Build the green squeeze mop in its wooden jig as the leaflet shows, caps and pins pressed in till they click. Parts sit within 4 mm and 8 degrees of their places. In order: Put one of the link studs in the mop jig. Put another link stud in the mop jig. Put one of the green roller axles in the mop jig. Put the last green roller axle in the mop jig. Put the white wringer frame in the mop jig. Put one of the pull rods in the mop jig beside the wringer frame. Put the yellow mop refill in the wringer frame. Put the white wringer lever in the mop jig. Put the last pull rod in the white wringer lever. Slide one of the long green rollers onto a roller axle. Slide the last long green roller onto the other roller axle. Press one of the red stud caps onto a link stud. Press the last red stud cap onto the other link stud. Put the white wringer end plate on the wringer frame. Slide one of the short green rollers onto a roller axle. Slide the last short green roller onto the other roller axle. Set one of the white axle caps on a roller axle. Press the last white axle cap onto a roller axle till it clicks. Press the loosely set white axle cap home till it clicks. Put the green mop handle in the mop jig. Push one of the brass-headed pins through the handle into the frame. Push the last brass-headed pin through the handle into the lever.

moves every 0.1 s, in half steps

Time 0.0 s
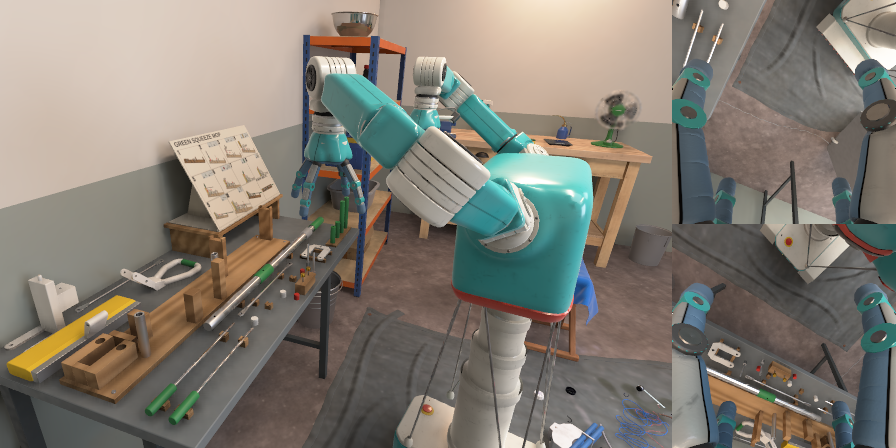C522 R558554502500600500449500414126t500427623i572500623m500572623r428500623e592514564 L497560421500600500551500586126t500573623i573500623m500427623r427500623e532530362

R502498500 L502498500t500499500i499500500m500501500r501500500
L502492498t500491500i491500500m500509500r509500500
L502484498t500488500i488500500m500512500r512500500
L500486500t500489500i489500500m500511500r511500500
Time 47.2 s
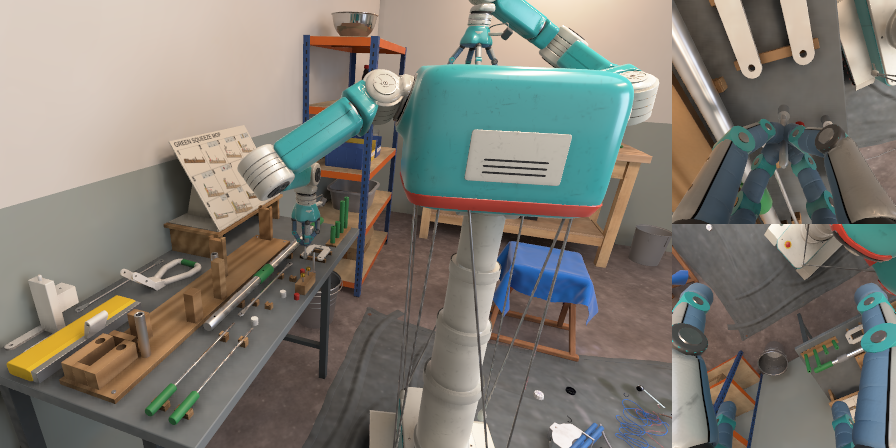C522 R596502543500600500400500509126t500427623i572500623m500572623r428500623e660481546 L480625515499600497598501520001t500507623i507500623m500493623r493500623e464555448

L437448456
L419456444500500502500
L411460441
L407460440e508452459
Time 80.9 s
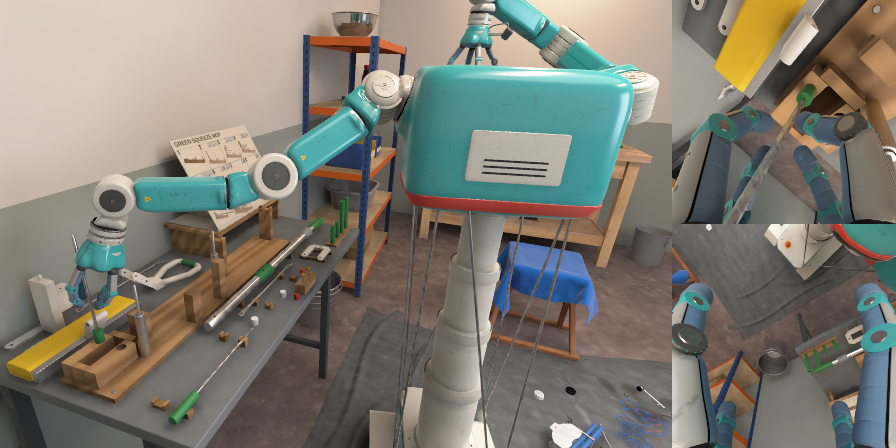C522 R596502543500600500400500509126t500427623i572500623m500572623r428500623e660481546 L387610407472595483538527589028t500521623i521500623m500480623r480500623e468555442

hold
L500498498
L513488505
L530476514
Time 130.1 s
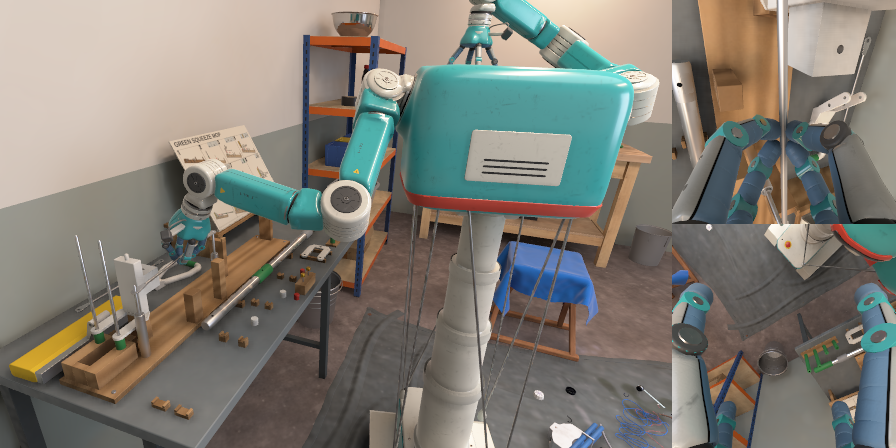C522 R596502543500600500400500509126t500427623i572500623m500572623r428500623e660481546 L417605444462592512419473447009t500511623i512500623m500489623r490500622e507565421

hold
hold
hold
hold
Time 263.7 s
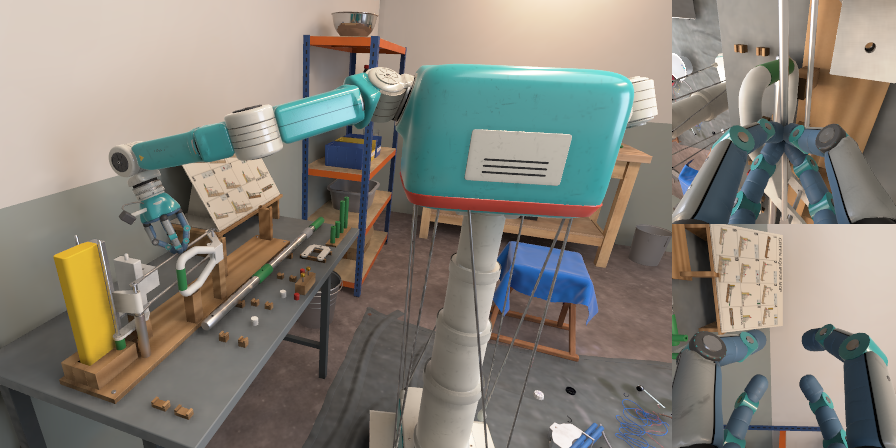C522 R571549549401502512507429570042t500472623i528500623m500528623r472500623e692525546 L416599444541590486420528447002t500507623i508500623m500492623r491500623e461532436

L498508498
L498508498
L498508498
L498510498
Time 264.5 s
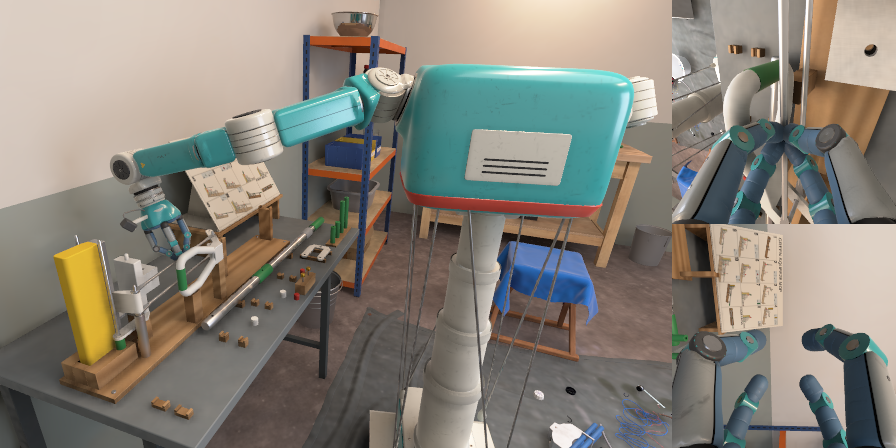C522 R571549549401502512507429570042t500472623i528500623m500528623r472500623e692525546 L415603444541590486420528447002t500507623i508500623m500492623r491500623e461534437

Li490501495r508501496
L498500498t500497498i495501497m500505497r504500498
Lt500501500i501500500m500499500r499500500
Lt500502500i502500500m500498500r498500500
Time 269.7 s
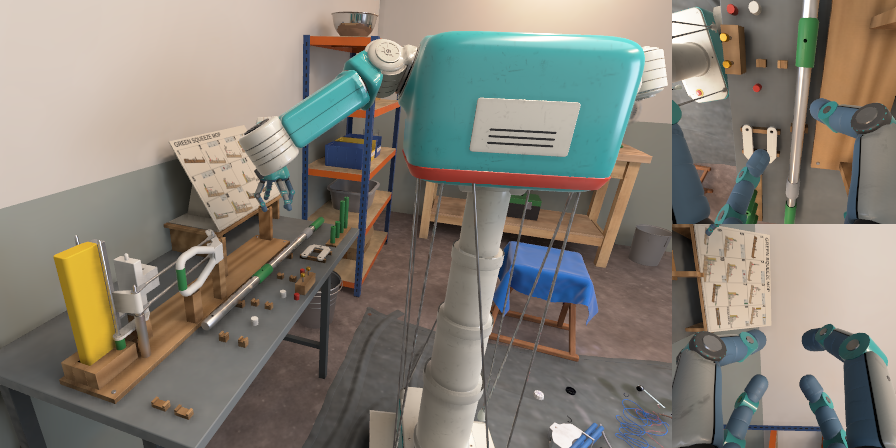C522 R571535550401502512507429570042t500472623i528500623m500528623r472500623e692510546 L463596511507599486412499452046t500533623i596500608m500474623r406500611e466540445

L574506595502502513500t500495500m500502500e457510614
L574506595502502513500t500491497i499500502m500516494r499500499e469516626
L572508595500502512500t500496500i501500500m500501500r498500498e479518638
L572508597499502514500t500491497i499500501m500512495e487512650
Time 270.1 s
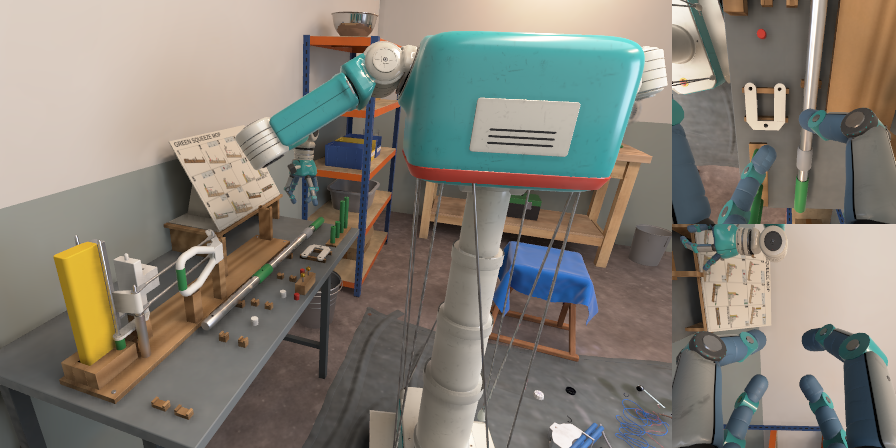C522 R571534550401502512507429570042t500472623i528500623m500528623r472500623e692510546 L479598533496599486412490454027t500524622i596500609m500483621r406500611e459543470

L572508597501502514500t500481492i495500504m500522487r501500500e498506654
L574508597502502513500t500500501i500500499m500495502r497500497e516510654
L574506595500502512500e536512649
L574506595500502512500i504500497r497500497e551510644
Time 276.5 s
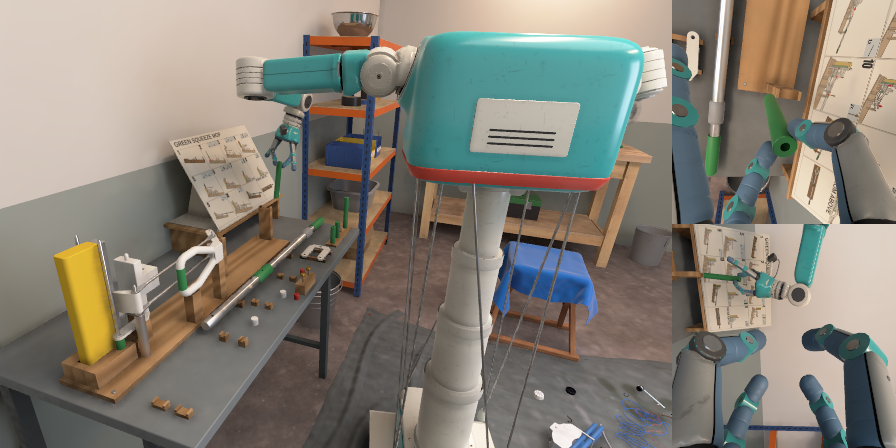C522 R571534550401502512507429570042t500472623i528500623m500528623r472500623e692510546 L453576560471594481427465441015t500513623i587500616m500485624r411500615e449507501

L417466434500490502500
L419468430500490500500
L422468425500490500500
L425470423498490500500e549354523
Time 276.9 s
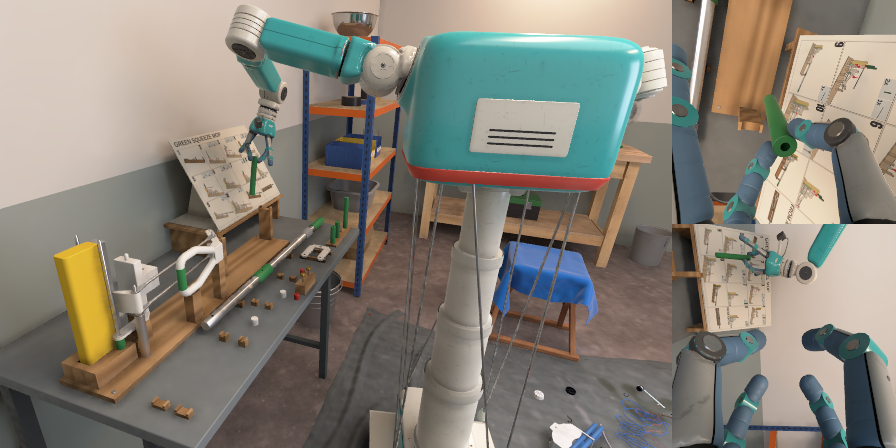C522 R571534549401502512507429570042t500472623i528500623m500528623r472500623e692510546 L436570546472594478432465435015t500513623i587500616m500485624r411500615e451479495

L427468421500490500500e550392526
L429464420502490500500
L431470410500490500500t500497499m500508496
L431470410500490502500
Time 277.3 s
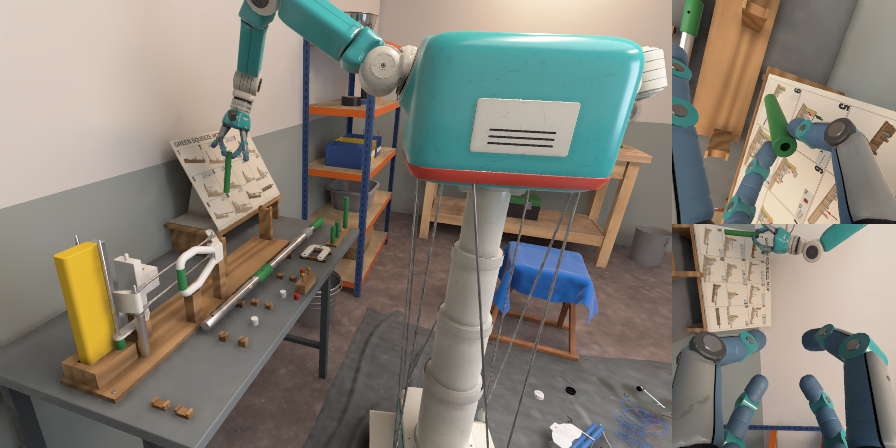C522 R571534550401502512507429570042t500472623i528500623m500528623r472500623e692510546 L420563529474594477437465430015t500514623i587500616m500485624r411500615e461459497

L435470409500490502500
L439470410498490502500
L442472406498490500500
L444472404500490500500
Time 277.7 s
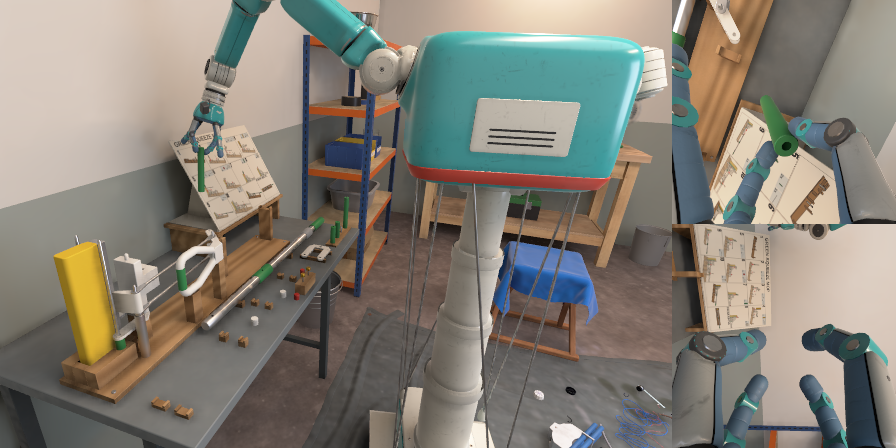C522 R571534550401502512507429570042t500472623i528500623m500528623r472500623e692510546 L407557510475594475443465426015t500514624i587500616m500486624r411500615e463455493

L449472401500490502500e501494484
L453470400500492502500e501496484
L457472401498492500500e497500481
L460472399500492500500e495504471
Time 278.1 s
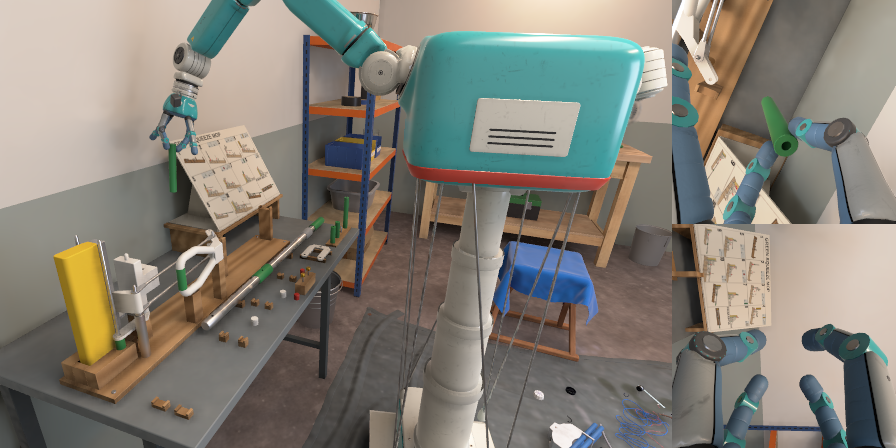C522 R571534550401502512507429570042t500472623i528500623m500528623r472500623e692510546 L397551489477594473448465422015t500514624i587500616m500486624r411500615e463454487

L462474395500492502500e495504462
L467474392500492502500e493508458
L471474393498492500500e496510457
L473476391498492500500e496514457
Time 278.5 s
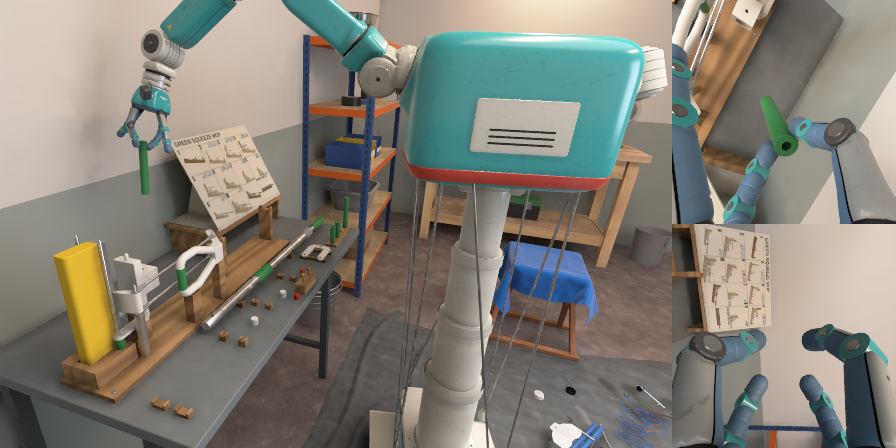C522 R571534549401502512507429570042t500472623i528500623m500528623r472500623e692510546 L391545467478593472453465419015t500514624i587500616m500486624r411500615e462455477

L476476390500490500500e498514453
L481478391500490500500
L486480390500492502500
L490482390500492502500e504522446
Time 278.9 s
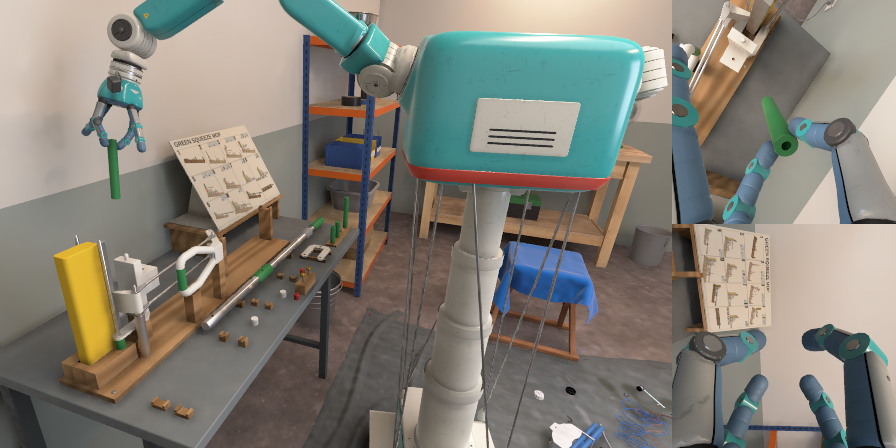C522 R571534549401502512507429570042t500472623i528500623m500528623r472500623e692510546 L387540444480593471458465416015t500514624i587500616m500486624r411500615e462459466

L494482391500492500500e508528436
L495486395500494500500e507532442
L495486408498494500500e506530454
L496488424498494500500e505530464
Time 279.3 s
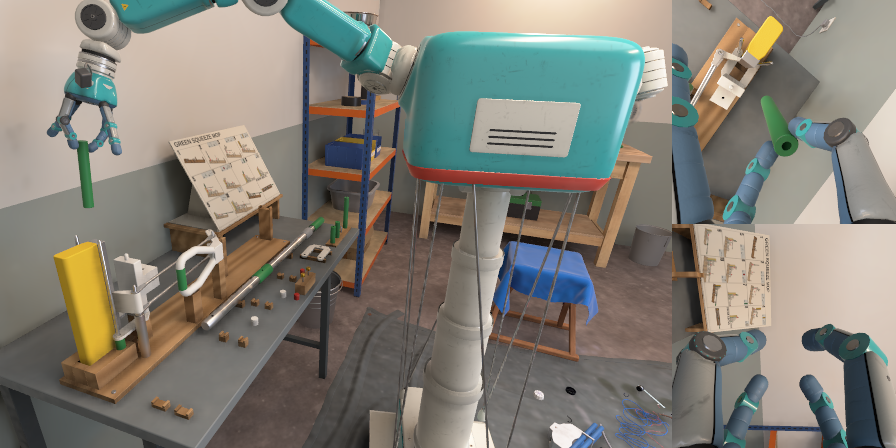C522 R571534549401502512507429570042t500472623i528500623m500528623r472500623e692510546 L387537422482593469463465414015t500514624i587500616m500486624r411500615e464467452

L497492440
L496494455500498502500
L495494473
L496496491500498500500
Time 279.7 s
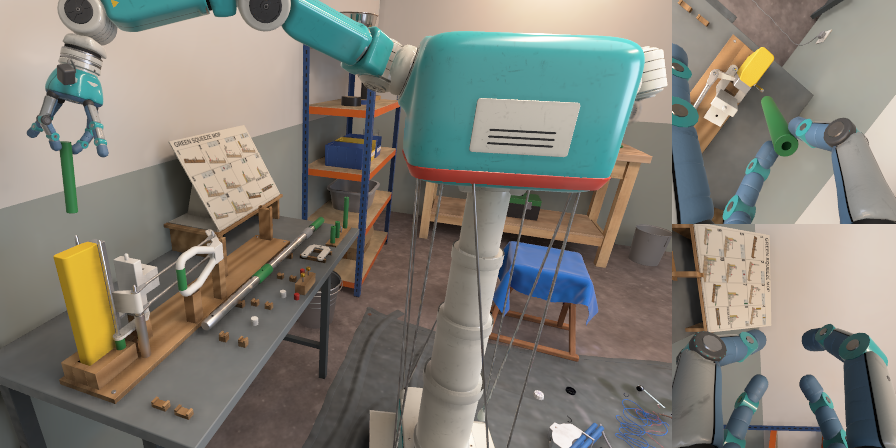C522 R571534549401502512507429570042t500472623i528500623m500528623r472500623e692510546 L387536413482593469465464414015t500514624i587500616m500486624r411500615e464473447

hold
hold
L497500495
hold
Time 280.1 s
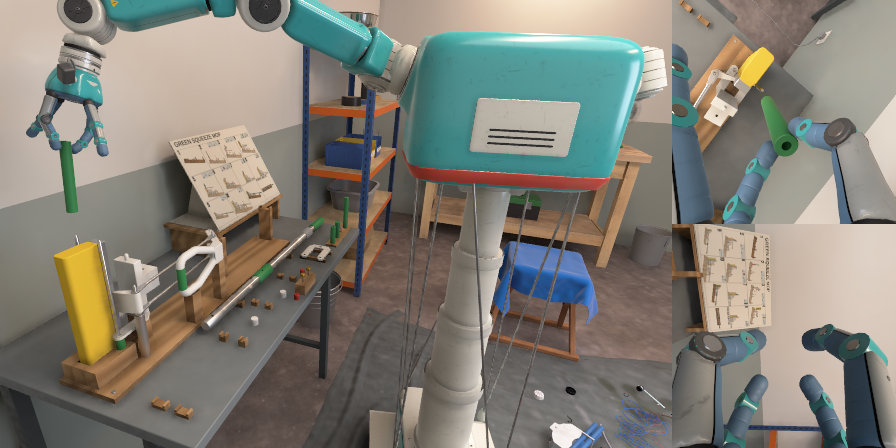C522 R571534550401502512507429570042t500472623i528500623m500528623r472500623e692510546 L387535413482593469465464413015t500514624i587500616m500486624r411500615e464473447

L495500495
L495502495
hold
hold
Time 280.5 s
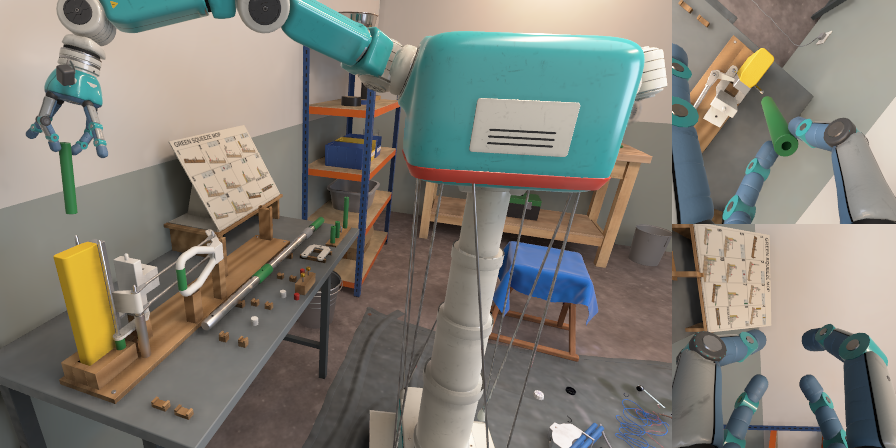C522 R571534550401502512507429570042t500472623i528500623m500528623r472500623e692510546 L386536413482593468465464413015t500514624i587500616m500486624r411500615e464473447

hold
L495500495
L493504493502500498500
L494508491505502497500
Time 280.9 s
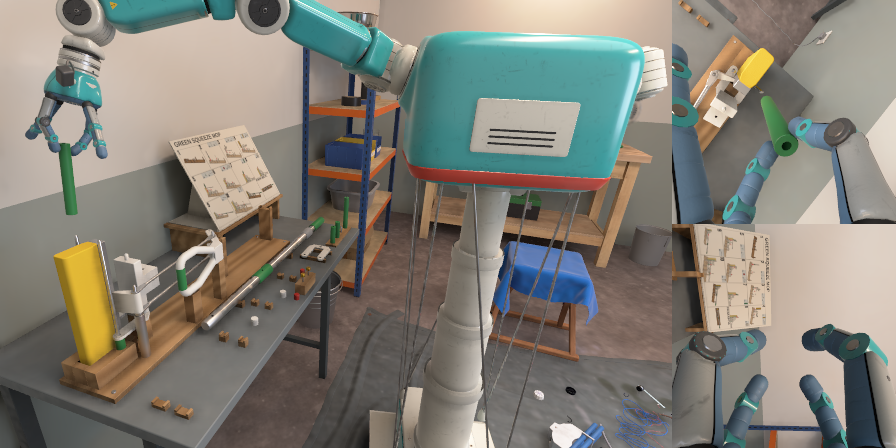C522 R571534550401502512507429570042t500472623i528500623m500528623r472500623e692510546 L386536412483593469465465413015t500514624i587500616m500486624r411500615e463475447

L496510489
L494508491502500498500
L494506491
L494508491502500498500
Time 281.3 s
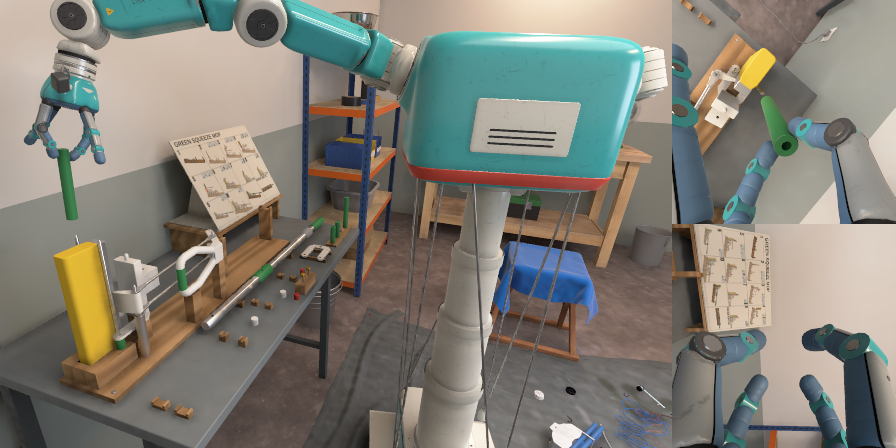C522 R571534550401502512507429570042t500472623i528500623m500528623r472500623e692510546 L386539411484594471464467413015t500514624i587500616m500486623r411500615e463479446

L494510489503500496500
L492508488503500496500
L492508488502500498500
L494508491502500498500
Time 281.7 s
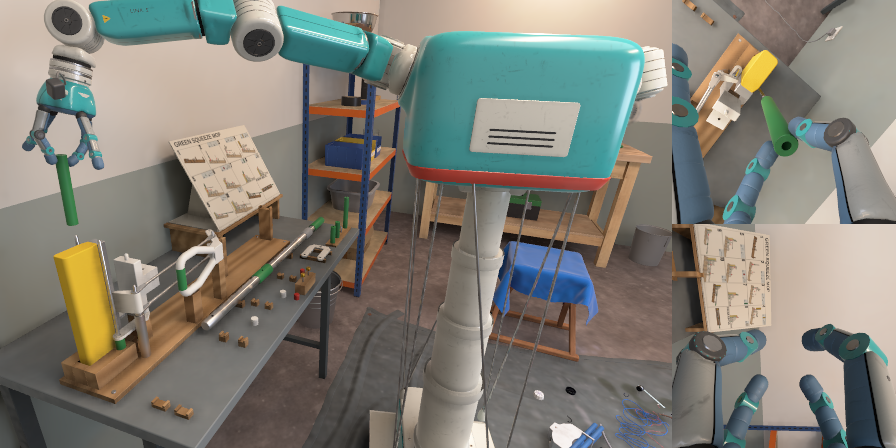C522 R571534550401502512507429570042t500472623i528500623m500528623r472500623e692510546 L386541410485595473464470412015t500514624i587500616m500486623r411500615e461485446

L494508489502500498500
L490508488502500498500
L492510488502500498500e478536531
L496512491e485526528
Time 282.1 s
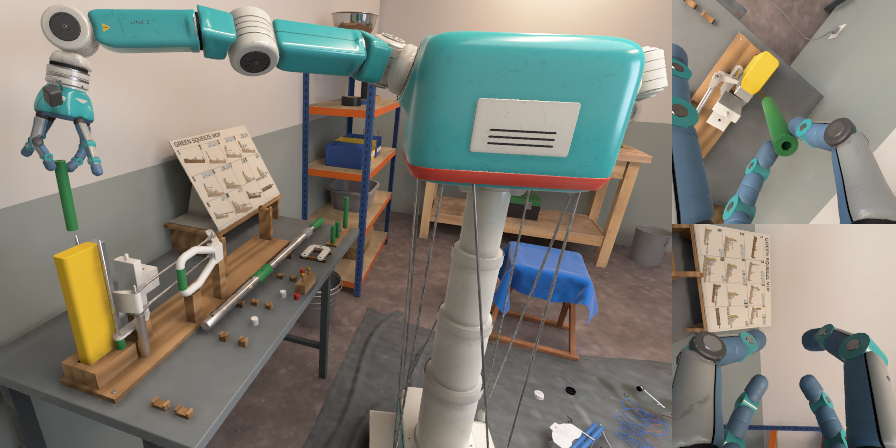C522 R571534550401502512507429570042t500472623i528500623m500528623r472500623e692510546 L386543409487596475463472411015t500514624i587500616m500486623r411500615e458493450

L495510493500500498500
L493510495
L493510493
L491512494
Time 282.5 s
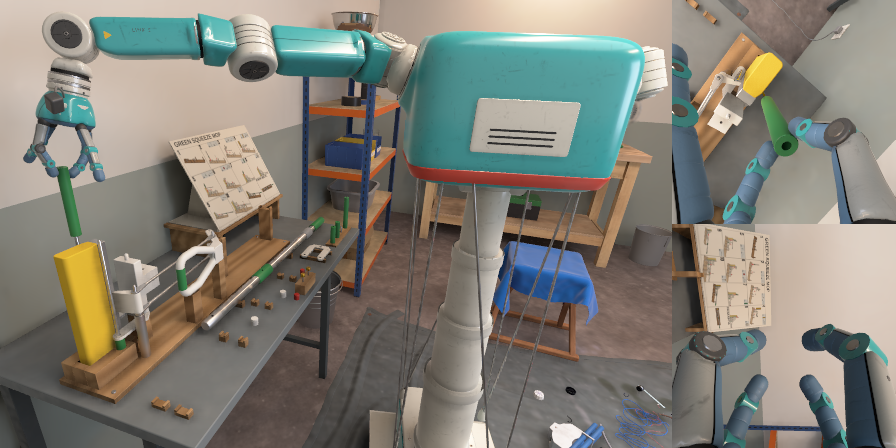C522 R571534550401502512507429570042t500472623i528500623m500528623r472500623e692510546 L386545408487596475463472411015t500514624i587500616m500486623r411500615e458495451

L491510494
L491512494t500495498m500505498
L491496494
hold
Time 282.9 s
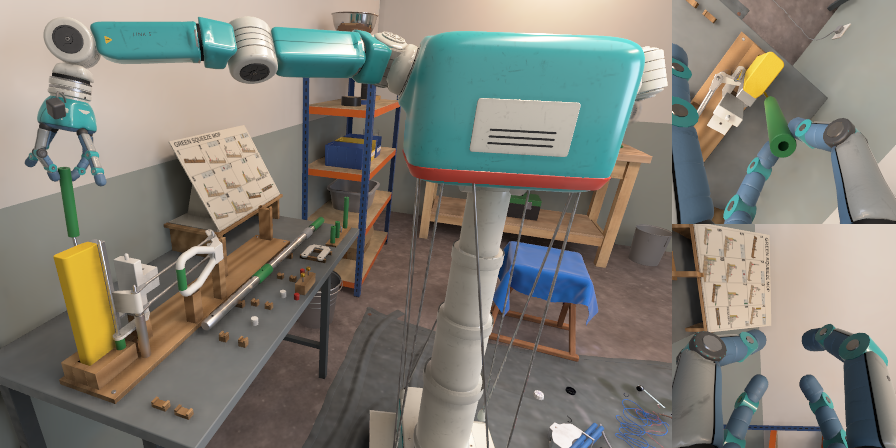C522 R571534550401502512507429570042t500472623i528500623m500528623r472500623e692510546 L386546409487596475463472411012t500513623i587500616m500488622r411500615e458495451

R499496496
hold
hold
L491500492
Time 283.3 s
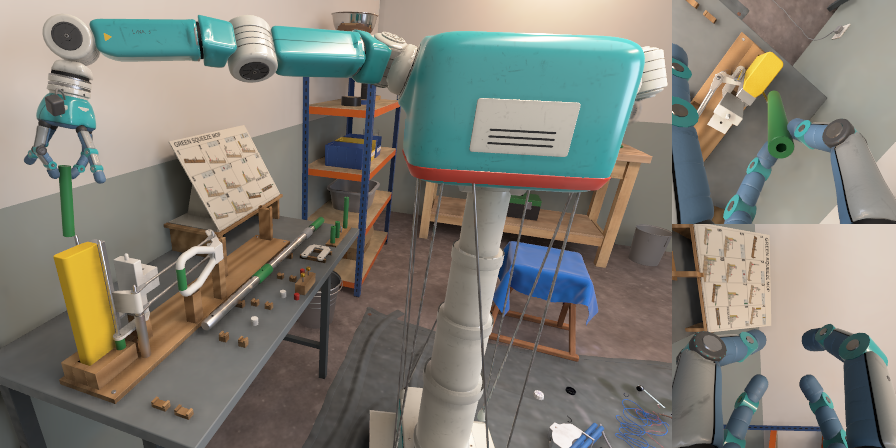C522 R571534550401502512507429570042t500472623i528500623m500528623r472500623e692510546 L386546409487596475463472411012t500513623i587500616m500488623r411500615e458495451

hold
hold
hold
L491498494
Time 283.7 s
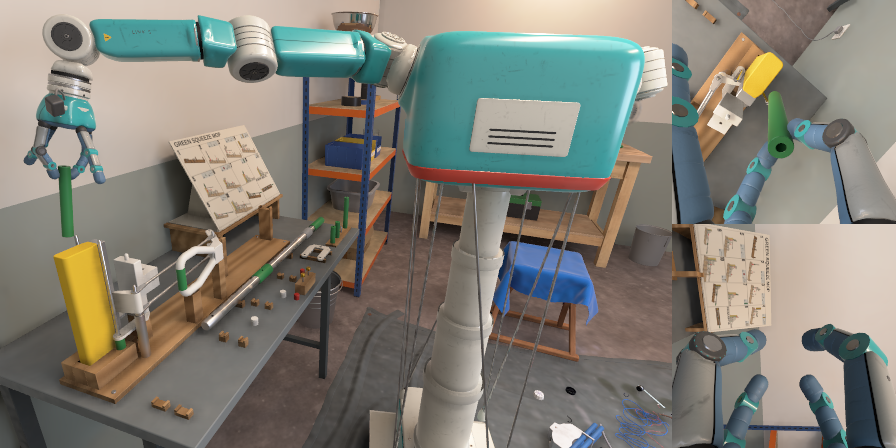C522 R571534550401502512507429570042t500472623i528500623m500528623r472500623e692510546 L386546409487596475463472411012t500513623i587500616m500488623r411500615e458495451

hold
Le494502513
Le490504519
hold
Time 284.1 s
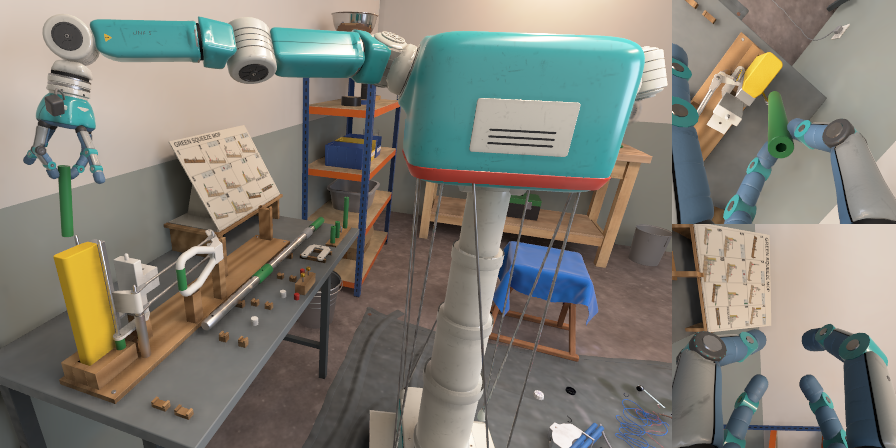C522 R571534550401502512507429570042t500472623i528500623m500528623r472500623e692510546 L386546409487596475463472411012t500513623i587500616m500488623r411500615e457496452

hold
hold
L491498492e494502513
Le493500515
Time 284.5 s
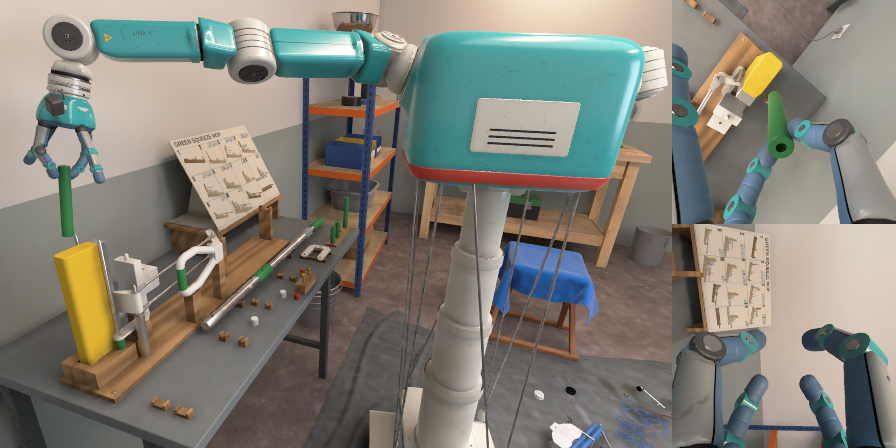C522 R571534550401502512507429570042t500472623i528500623m500528623r472500623e692510546 L386546408487596475463472411012t500513623i587500616m500488623r411500615e457496452

Le494498513
Le494498511
Le494498513
L491498492e495496515
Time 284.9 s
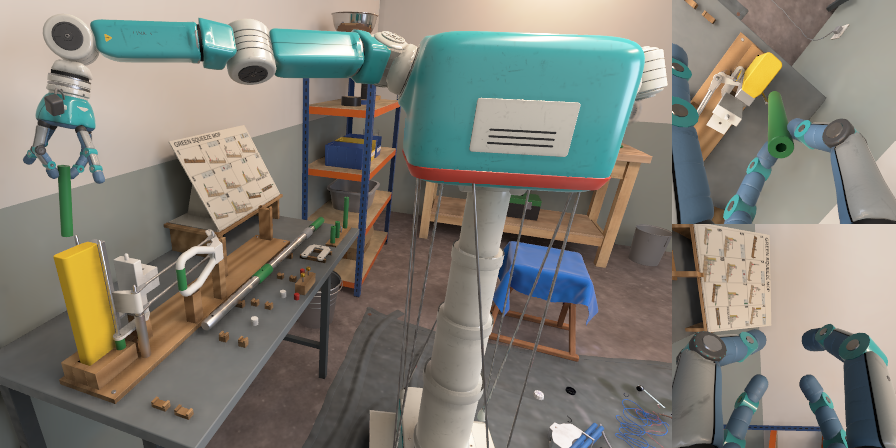C522 R571534550401502512507429570042t500472623i528500623m500528623r472500623e692510546 L386546408487596475463472411012t500513623i587500616m500488623r411500615e457496452

Lt500496498m500503499e494498513
Le494496513
L491498492500500500500e496498511
Le494496513
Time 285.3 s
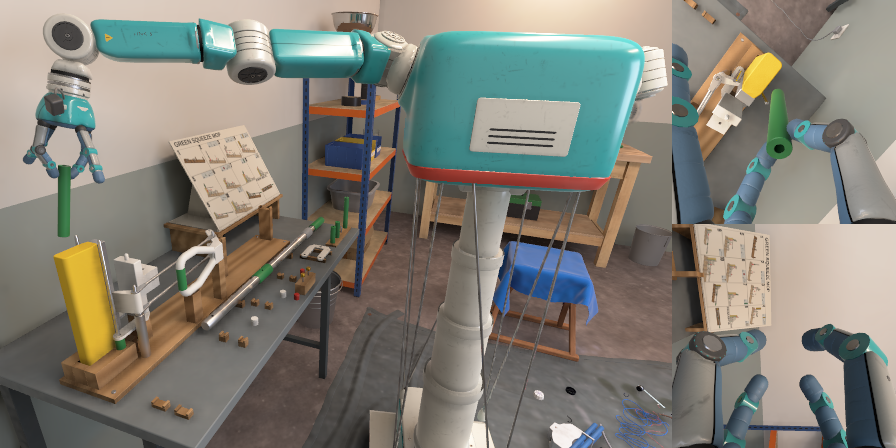C522 R571534550401502512507429570042t500472623i528500623m500528623r472500623e692510546 L386545408487596475463472411012t500512623i587500616m500487623r411500615e457496453

Le494498511
L493500493
hold
L493500493500498500500
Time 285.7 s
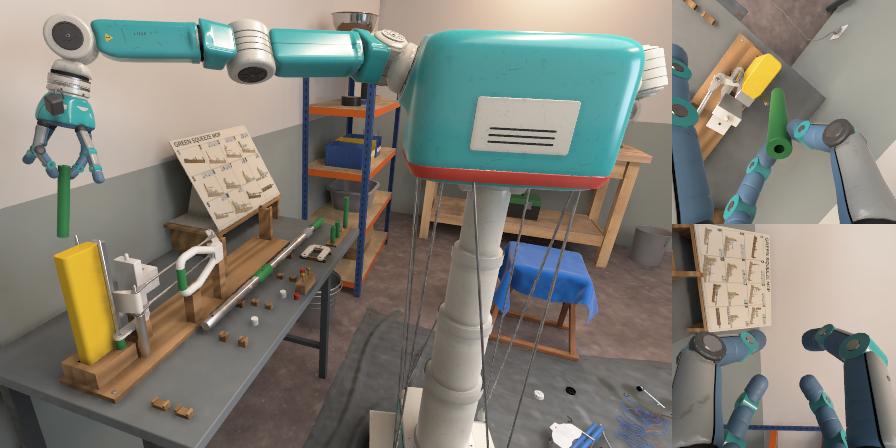C522 R571534550401502512507429570042t500472623i528500623m500528623r472500623e692510546 L386545408487596475463472411012t500512623i587500616m500487623r411500615e457496453

L488498498500500500500
L478492510500506502500e500488498
L493496505500502500500
L511502498500496498500
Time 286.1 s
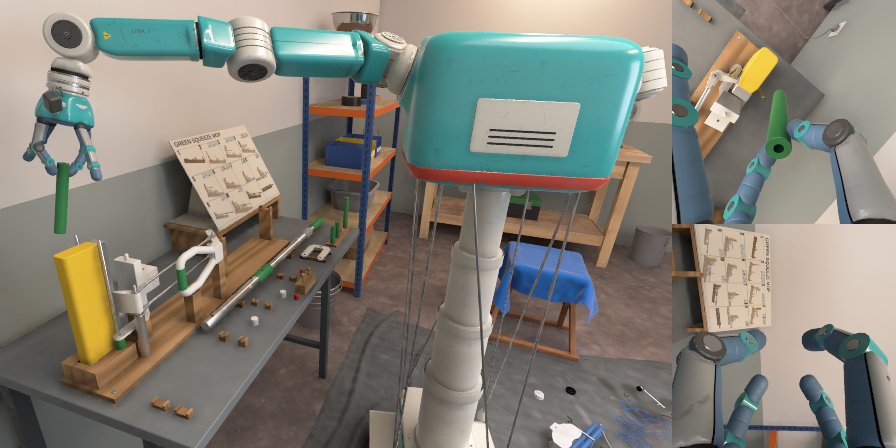C522 R571535550401502512507429570042t500472623i528500623m500528623r472500623e692510546 L385545410487596475462472412012t500512623i587500616m500487623r411500615e457495452

L510502500500496500500m500505498
L504500501e497514506
Le482536533
Le466564551
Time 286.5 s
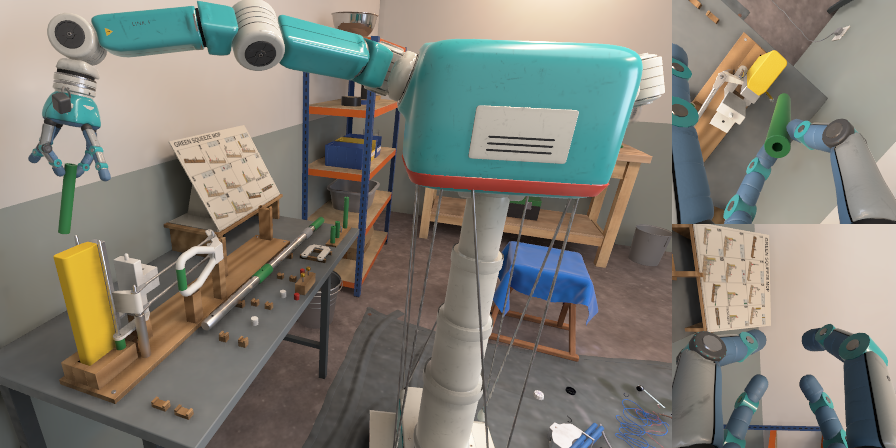C522 R571534549401502512507429570042t500472623i528500623m500528623r472500623e692509547 L388545410487596474464471411012t500512623i587500616m500487623r411500615e462489445

Le464570554
L494500497e464570554
Le464570554
Le464568554
